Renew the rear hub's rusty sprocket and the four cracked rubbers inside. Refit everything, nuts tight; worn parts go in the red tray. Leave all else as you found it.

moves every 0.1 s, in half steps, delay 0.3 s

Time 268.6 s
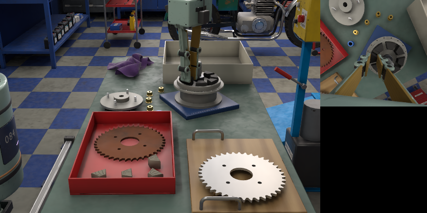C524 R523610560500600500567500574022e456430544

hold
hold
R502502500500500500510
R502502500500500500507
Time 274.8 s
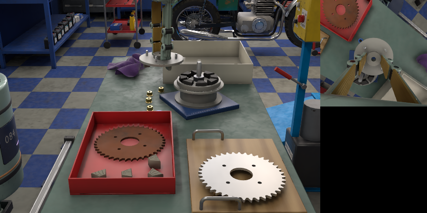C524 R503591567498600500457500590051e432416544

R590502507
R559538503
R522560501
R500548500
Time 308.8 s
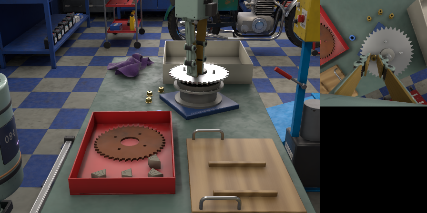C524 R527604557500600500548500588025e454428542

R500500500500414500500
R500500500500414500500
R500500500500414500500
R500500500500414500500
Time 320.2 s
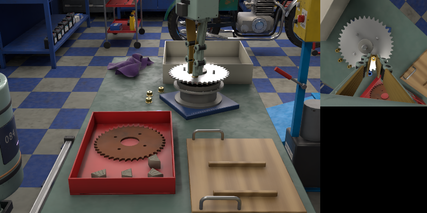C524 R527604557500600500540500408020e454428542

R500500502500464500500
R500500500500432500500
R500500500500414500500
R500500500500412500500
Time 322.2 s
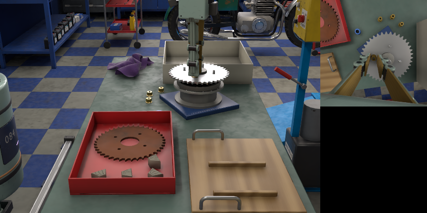C524 R527604557500600500518500598025e454428542

R500500500500412500500
R500500500500412500500
R500500500500414500500
R500500500500414498500
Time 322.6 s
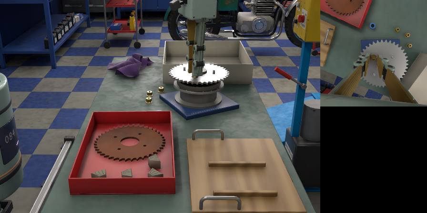C524 R527604557500600500464500593025e454428541

R500500500500412500500
R498498500500412500500
R500500500500414500500
R500500500500414500500
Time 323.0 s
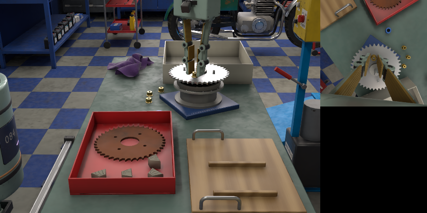C524 R527604557500600500412500548025e454428542

R500500500500414500500
R500502500500414500500
R500500500500414500500
R500498500500412500500
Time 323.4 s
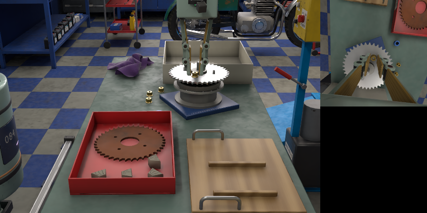C524 R527604557500600500400500495025e454428542

R500500500500412500500
R500500500500428498484
R500500500500462500500
hold
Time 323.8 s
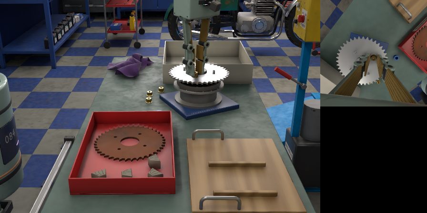C524 R527604557500600500422500438025e454428542

R500500500500500500500
hold
hold
R500500500500516500493
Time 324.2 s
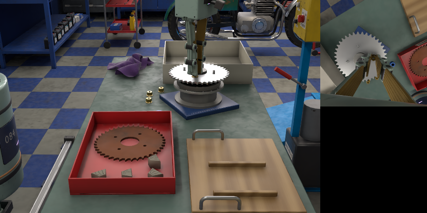C524 R527604557500600500440500420016e454428542

R500500500500548500500
R500502500500574500500
R500502500500586500500
R500502500500586500500
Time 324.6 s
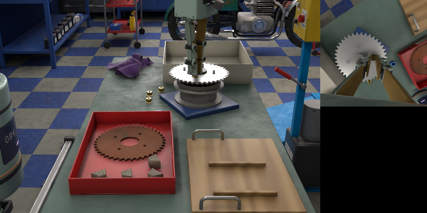C524 R527604557500600500429500430016e454428542

R500502500500586500500
R500502500500586500500
R500502500500586500500
R500502500500586500500
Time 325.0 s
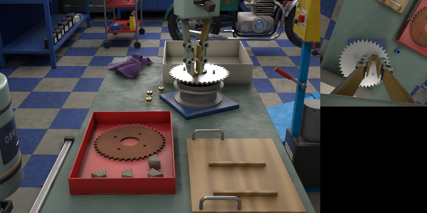C524 R527604557500600500403500476016e454428542

R500502498500586500500
R500502498500586500500
R500502500500586500500
R500502500500586500500
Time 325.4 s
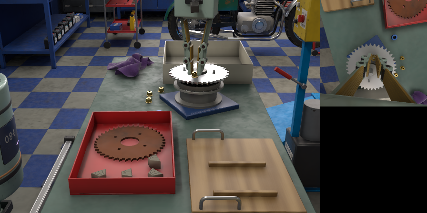C524 R527604557500600500410500544016e454428542

R500502500500586500500
R500502498500586500500
R500502500500586500500
R500502500500586500500
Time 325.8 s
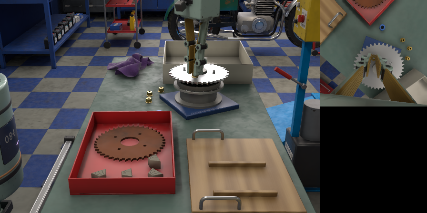C524 R527604557500600500452500588016e454428542

R500502500500586500500
R500502498500586500500
R500502500500586500500
R500502500500586500500
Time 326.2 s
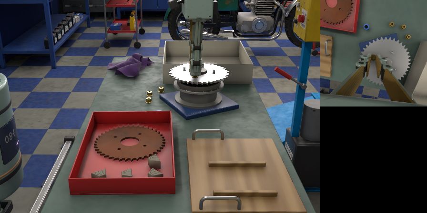C524 R527604557500600500511500599016e454428542

R500502500500586500500
R500502500500586500500
R500502500500586500500
R500502500500586500500
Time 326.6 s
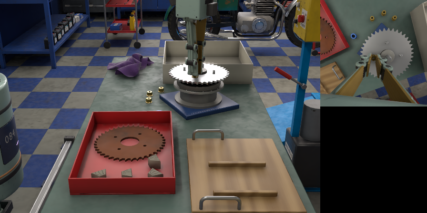C524 R527604557500600500567500575016e454428542

R500502500500586500500
R500502500500586500500
R500502500500586500500
R500502500500586500500
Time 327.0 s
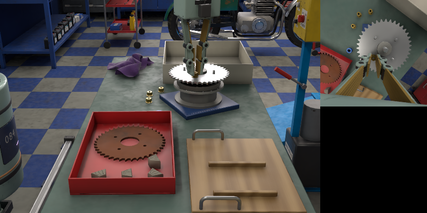C524 R527604557500600500595500530016e454428542

R500502500500586500500
R500502500500586500500
R500502500500586500500
R500502500500580500500
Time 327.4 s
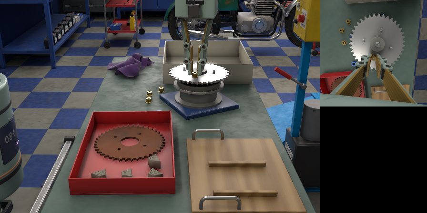C524 R527604557500600500595500469016e454428542

R502502500500554500500
hold
hold
hold
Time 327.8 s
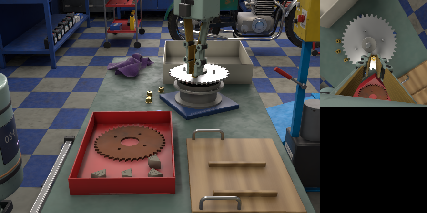C524 R527604557500600500562500421017e454428542

R500502498500502498510
R500502498500502498509
hold
hold
hold
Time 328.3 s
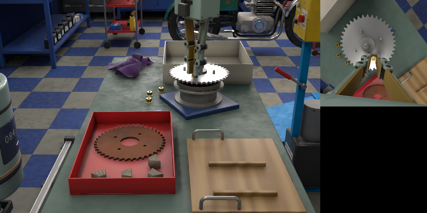C524 R527604557500600500560500420017e454428542

R502498502
R502484502
R500460500
R493446507500486500500
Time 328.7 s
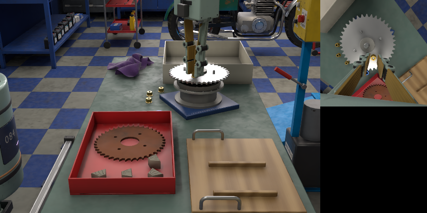C524 R527604557501600500560500420027e454428542

R485454520500464500500
R477476536498438502500
R469494547498418502500
R466508554500406500500
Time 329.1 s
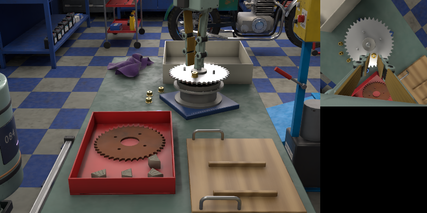C524 R526596559501600500568500427027e448424541

R464514556500402500500
R464516554500404502500
R464518554500404502500
R464518554502404502500
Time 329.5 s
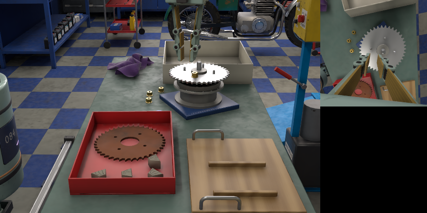C524 R519596569501600499598499481027e444423547

R464518554502404502500
R466522554502402502500
R465526552502402502500
R468532545502404502500
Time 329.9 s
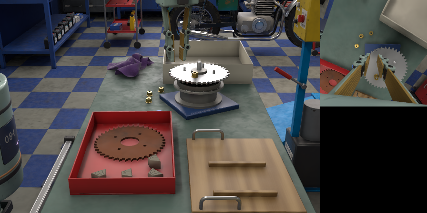C524 R512600580501600499588500548027e442423554

R473542538500408502500
R479552533500408502500
R480556529502408502500
R482560527502408502500
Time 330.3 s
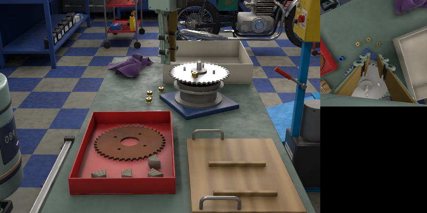C524 R506605589501600499545500589027e442424559

R482560527502408500500
R483552525502418500500
R490530514502452500500
R497508505502484500500
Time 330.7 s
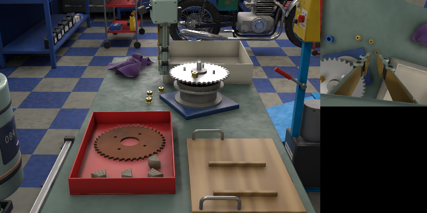C524 R501618596500600499473501596027e449432569

hold
hold
R500520500500526500500
R500536500500548500500
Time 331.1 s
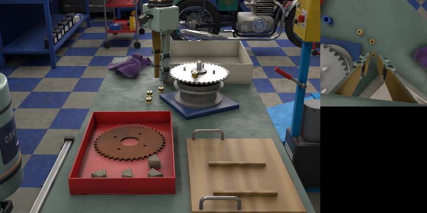C524 R500622598500600500452500588027e451434571

R500546500500552500500
R500536498500540500500
R500528500500522500500
R500522500500506500483
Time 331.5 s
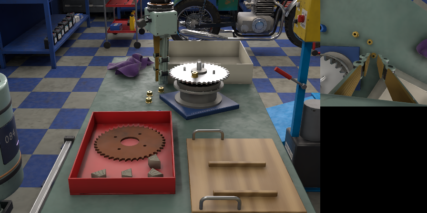C524 R500628598500600500476500597027e454438573

hold
R500504500
hold
hold
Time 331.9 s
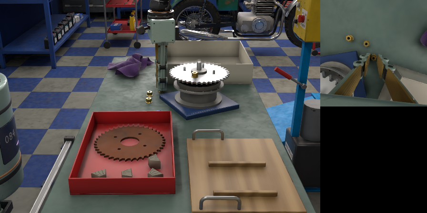C524 R500633597500600499485500599027e457440574

hold
R500500500502500500493
hold
hold
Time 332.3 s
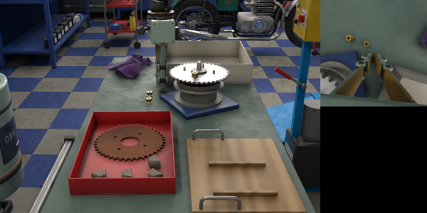C524 R500633598500600500485500599016e457441575

hold
R500472500
R502444500498498500500
R505428495498482500500
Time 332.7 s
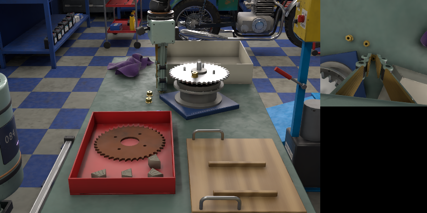C524 R500633598500600500485500599016e457441574

R513438494500464500500
R515450492500442502500
R515454492500426500500
R519462491498418500500
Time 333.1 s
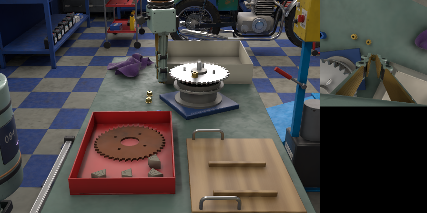C524 R501622597501600500477500597016e452435571

R521462489498418500500
R521464489498418500500
R521464489500418500500
R523462489500418500500
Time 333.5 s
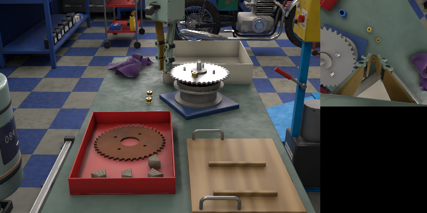C524 R505612595500600500426500568016e447429566

R525464488500416500500
R524470486500418500500
R528472486500418498500
R532476483500418498500
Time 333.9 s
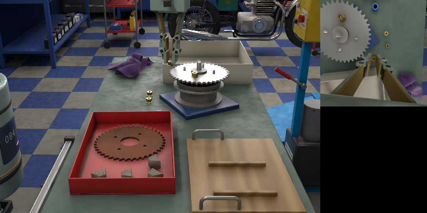C524 R510604593500600500401500515016e444426562

R534480483498418498500
R538484480498420500500
R538488480500422500500
R538488480500422500500
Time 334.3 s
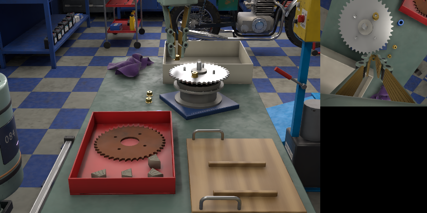C524 R516599589500600500409500458016e445426558

R536490481500422498500
R539490480500420498500
R539492480500420498500
R539490480500420498500
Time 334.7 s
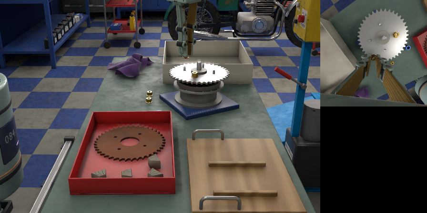C524 R523596585499600500446500416016e448427556

R538490480500420498500
R528492486500440498500
hold
R502498498500494498500
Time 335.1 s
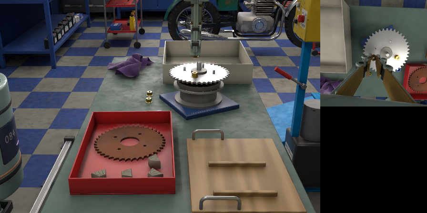C524 R531594581500600500501500400016e451428553

hold
R500500500
hold
hold
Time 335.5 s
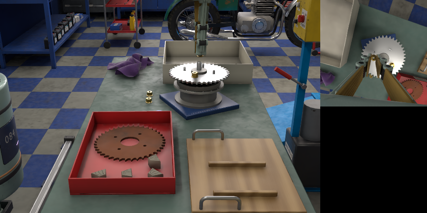C524 R533594580500600500513500401016e451429553

R512518502
R521536503
R518542501
R508530501
R500520500
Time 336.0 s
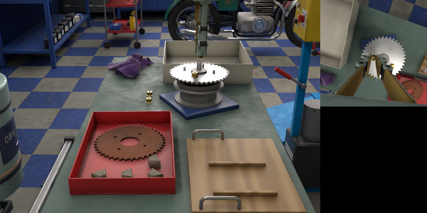C524 R535598581500600500513500401016e454431553

R500520500500500498500
R500512500
hold
hold
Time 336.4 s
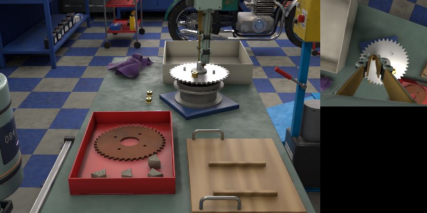C524 R536603581500600500513500401016e458434554

R500502500500534500500
R500502500500568500500
R500502500500588500500
R500502500500588500500
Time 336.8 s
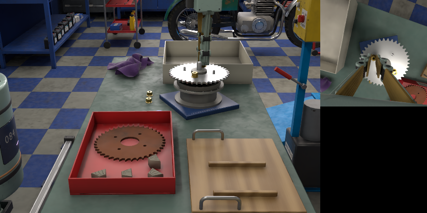C524 R536603581500600500512500401016e458434555

R500502500500588500500
R500502500500588500500
R500502500500588500500
R500502500500588500500
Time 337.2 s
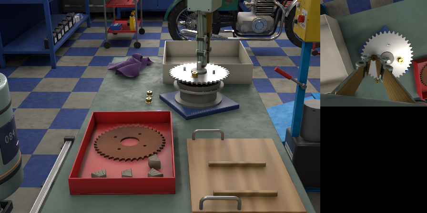C524 R536603581500600500453500412016e458434555

R500502500500588500500
R500502500500590500500
R500502500500590500500
R500502500500590500500
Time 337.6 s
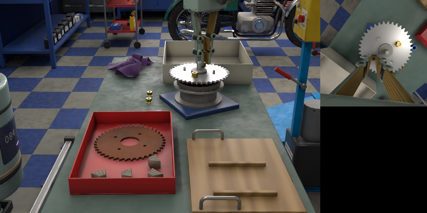C524 R536603581500600500407500462016e458434555

R500502500500588500500
R500502500500588500500
R500502500502588500500
R500502500500588500500
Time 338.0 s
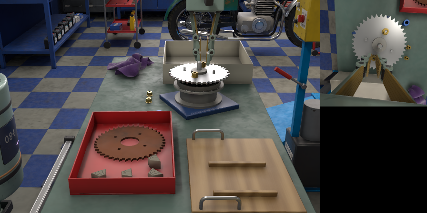C524 R536603581500600500403500524016e458434555

R500502500500588500500
R500502500500590500500
R500502500502590500500
R500502500500588500500
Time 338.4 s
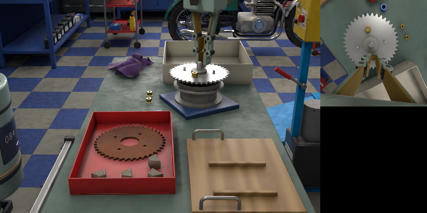C524 R536603581500600500435501576016e458434555

R500502500500586500500
R500502500500588500500
R500502500502588500500
R500502500500588500500
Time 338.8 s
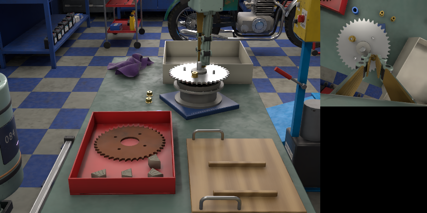C524 R536603581500600500484500599016e458434555

R500502500500588500500
R500502500500588500500
R500502500502588500500
R500502500502588500500
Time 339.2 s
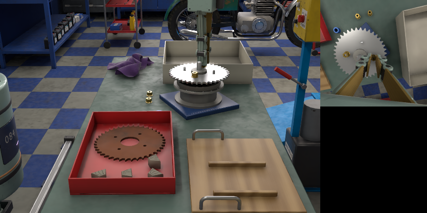C524 R536603581500600499545500589016e458434555

R502502500500588500500
R502502500500588500500
R500502500500586500500
R500502500502586500500
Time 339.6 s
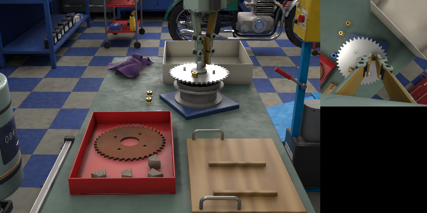C524 R536604581500600500592500539016e458434555

R500502500500588500500
R502502500500588500500
R500502500500588500500
R500502500500588500500
